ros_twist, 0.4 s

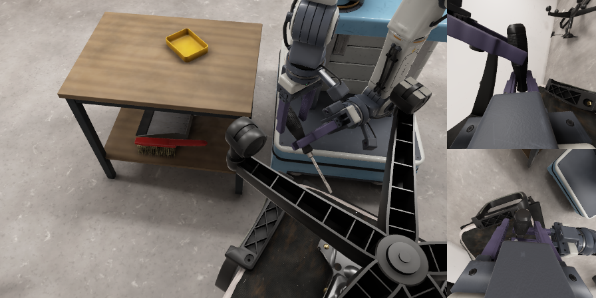R 627 -274 706, 0 0 -100, -66 75 0, 52. L 665 -252 678, 66 -75 -1, -38 -33 -87, 18. Camera 1136 -346 1288, -58 -9 -81, -14 99 -1

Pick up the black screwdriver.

right_twist: {linear: {x: 0.004, y: 0.006, z: 0.096}, angular: {x: 0.00, y: 0.00, z: 0.22}}
right_gripper: {position: 0.052}
left_twist: {linear: {x: 0.000, y: 0.000, z: 0.000}, angular: {x: 0.00, y: 0.00, z: 0.00}}
left_gripper: {position: 0.000}
